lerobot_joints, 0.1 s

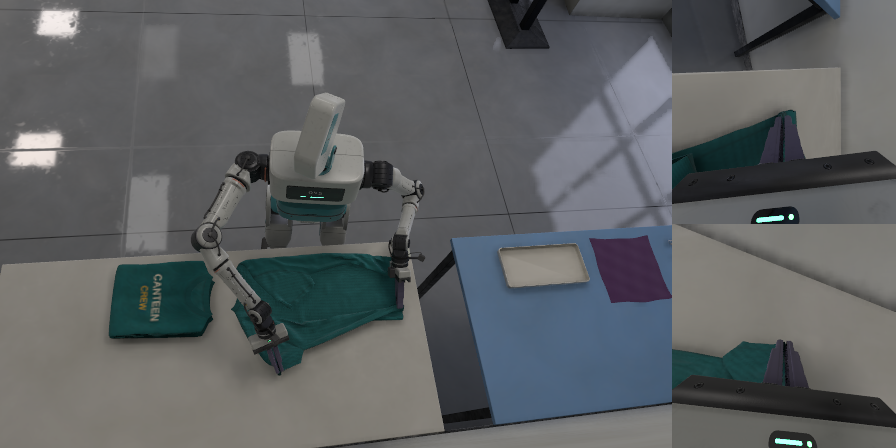R joints 94 25 -116 73 77 -32 37, 701 -98 859, 59 27 -76, 42 -91 0, 5. L joints -23 37 9 135 -163 63 119, 445 368 829, 76 10 -64, 64 8 77, 4. Torso joints 328. Base. Camera 949 -103 2587, -43 11 -90, 0 99 12
{"right_j1.pos": 94.2, "right_j2.pos": 24.6, "right_j3.pos": -116.0, "right_j4.pos": 72.8, "right_j5.pos": 76.8, "right_j6.pos": -32.1, "right_j7.pos": 37.2, "right_grip.pos": 4, "left_j1.pos": -23.0, "left_j2.pos": 37.3, "left_j3.pos": 9.5, "left_j4.pos": 134.5, "left_j5.pos": -163.4, "left_j6.pos": 63.3, "left_j7.pos": 119.4, "left_grip.pos": 3, "t1.pos": 327.8, "forward.pos": 0.0, "left.pos": 0.0, "turn_left.pos": 0.0}

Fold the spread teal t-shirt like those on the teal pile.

{"right_j1.pos": 94.5, "right_j2.pos": 24.6, "right_j3.pos": -116.4, "right_j4.pos": 73.0, "right_j5.pos": 76.6, "right_j6.pos": -32.0, "right_j7.pos": 37.7, "right_grip.pos": 5, "left_j1.pos": -23.0, "left_j2.pos": 37.4, "left_j3.pos": 9.6, "left_j4.pos": 134.6, "left_j5.pos": -163.3, "left_j6.pos": 63.4, "left_j7.pos": 119.5, "left_grip.pos": 5, "t1.pos": 327.0, "forward.pos": -0.1, "left.pos": 0.0, "turn_left.pos": 0.0}
